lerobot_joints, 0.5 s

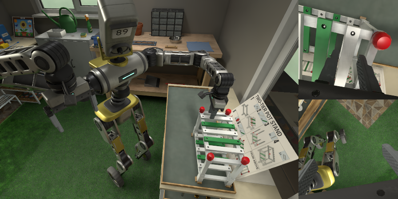R joints 20 128 16 118 -39 102 -148, 247 -319 474, 0 0 -100, 0 -100 0, 110. L joints 89 42 -81 88 90 -99 82, 495 215 261, -1 -1 -100, -59 81 0, 31. Torso joints 442. Base. Camera 651 -405 844, -53 54 -66, 72 69 -1
{"right_j1.pos": 20.4, "right_j2.pos": 127.8, "right_j3.pos": 15.6, "right_j4.pos": 117.7, "right_j5.pos": -39.3, "right_j6.pos": 101.9, "right_j7.pos": -148.4, "right_grip.pos": 100, "left_j1.pos": 89.2, "left_j2.pos": 42.2, "left_j3.pos": -80.6, "left_j4.pos": 88.4, "left_j5.pos": 89.7, "left_j6.pos": -98.7, "left_j7.pos": 82.4, "left_grip.pos": 28, "t1.pos": 442.3, "forward.pos": 0.0, "left.pos": 0.0, "turn_left.pos": 0.0}

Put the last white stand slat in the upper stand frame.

{"right_j1.pos": 20.1, "right_j2.pos": 128.2, "right_j3.pos": 16.0, "right_j4.pos": 117.1, "right_j5.pos": -39.0, "right_j6.pos": 102.2, "right_j7.pos": -148.6, "right_grip.pos": 100, "left_j1.pos": 99.6, "left_j2.pos": 48.7, "left_j3.pos": -80.5, "left_j4.pos": 101.8, "left_j5.pos": 100.4, "left_j6.pos": -104.7, "left_j7.pos": 91.6, "left_grip.pos": 70, "t1.pos": 439.3, "forward.pos": 0.0, "left.pos": 0.0, "turn_left.pos": 0.0}
